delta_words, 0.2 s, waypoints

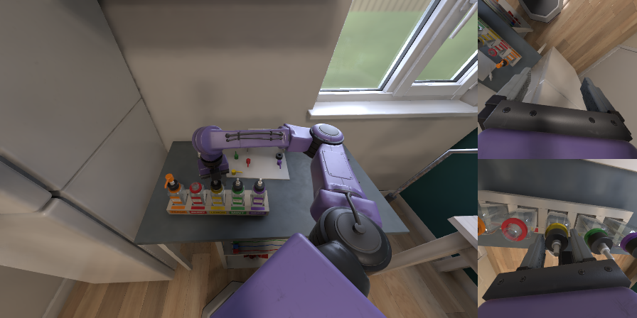R -84 495 348, 0 100 0, 96 0 29, 47. L -399 120 26, 0 100 0, -79 0 -61, 94. Base. Head -38 46. Camera 654, 0 72 69, 100 0 0

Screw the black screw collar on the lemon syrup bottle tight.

R right 0 ccw 52 close 14 L right 0 B500500500
